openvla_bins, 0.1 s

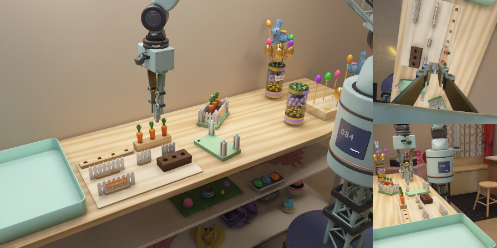R -111 -61 1323, -2 88 48, -58 -40 71, 19. Base. Camera 1543, 0 -88 -48

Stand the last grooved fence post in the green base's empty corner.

146 124 133 129 127 126 0 128 128 128
